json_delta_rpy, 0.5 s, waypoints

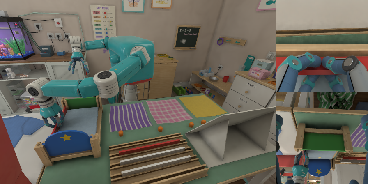R 396 7 226, 7 55 -83, -62 67 40, 126, tips 0 -73 123, 72 0 123, 0 72 123, -72 0 123. L 549 350 70, -5 2 -100, 53 -85 -4, 7, tips 0 9 122, 11 0 122, 0 -11 122, -11 0 123. Base. Camera 386 953 546, -38 -78 -50, -91 42 3

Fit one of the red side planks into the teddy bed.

{"right": {"position": {"x": 0.2, "y": 0.4, "z": 0.5}}, "left": {"position": {"x": 0.5, "y": -0.3, "z": -4.8}, "rotation": {"roll": 0.0, "pitch": 0.0, "yaw": 0.1}, "grip": 0.00, "thumb": {"thumb_x": -1.0, "thumb_y": -30.1, "thumb_z": -24.1}, "index": {"index_x": -41.0, "index_y": -1.0, "index_z": -53.0}, "middle": {"middle_x": -1.0, "middle_y": 42.0, "middle_z": -54.0}, "ring": {"ring_x": 43.0, "ring_y": -1.0, "ring_z": -52.0}}, "base": {"forward": 0.2, "left": 0.0, "turn_left": 0.0}}
